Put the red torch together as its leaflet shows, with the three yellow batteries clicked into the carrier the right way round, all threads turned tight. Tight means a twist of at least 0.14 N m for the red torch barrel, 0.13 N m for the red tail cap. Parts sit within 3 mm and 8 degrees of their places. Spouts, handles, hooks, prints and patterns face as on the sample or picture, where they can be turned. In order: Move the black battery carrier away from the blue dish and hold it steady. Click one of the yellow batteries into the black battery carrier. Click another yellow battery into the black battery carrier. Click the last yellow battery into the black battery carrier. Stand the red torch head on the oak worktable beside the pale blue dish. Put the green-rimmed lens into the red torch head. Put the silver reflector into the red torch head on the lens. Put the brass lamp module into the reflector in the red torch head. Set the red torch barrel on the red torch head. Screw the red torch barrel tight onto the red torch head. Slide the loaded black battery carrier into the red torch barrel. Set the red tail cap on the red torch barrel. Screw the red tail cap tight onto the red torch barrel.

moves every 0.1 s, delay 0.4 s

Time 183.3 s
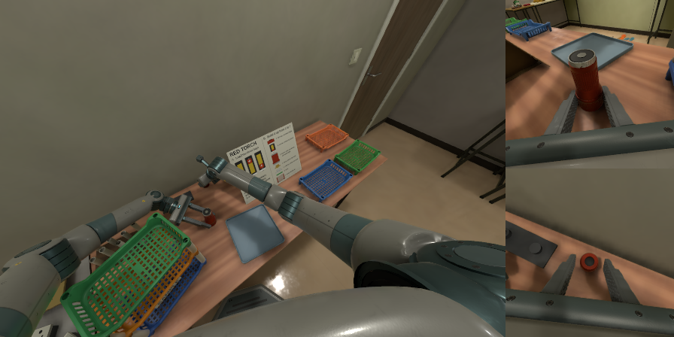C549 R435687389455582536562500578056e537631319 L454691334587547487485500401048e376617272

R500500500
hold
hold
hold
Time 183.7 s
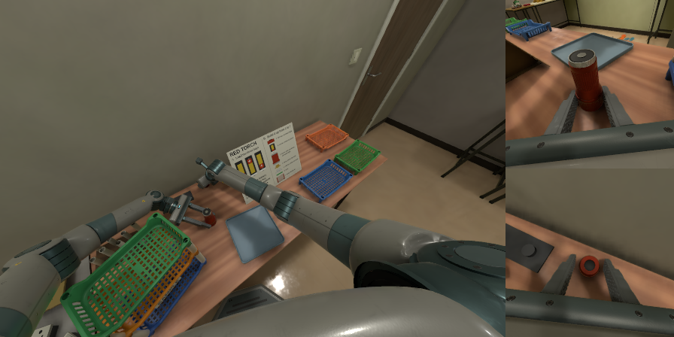C549 R433691391455582536562500578056e534630319 L454691334587547487485500401048e376617272

R501499500500500500460
R501499500500500500460
R501499499500500500460
R501499499500500500490
R501493499500500500490
R501483498500500500490
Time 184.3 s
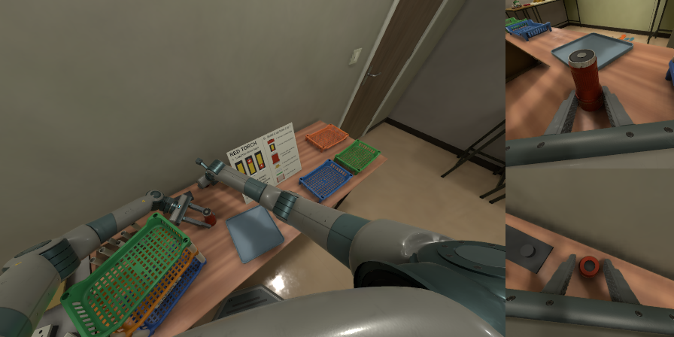C549 R433691391455582536562500578041e534630319 L454691334587547487485500401048e376617272

R504472494500498500500
R507465485499494499500
R512463476499490499500
R515465467499487499500
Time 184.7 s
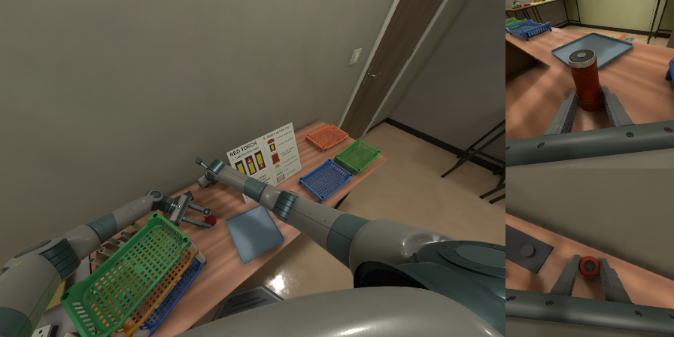C549 R433690391455582536562500578041e534630319 L454691334587547487485500401048e376617272

R517469461499484498500
R518471457498483498500
R520472454498481499500
R522472451498480499500e532500504
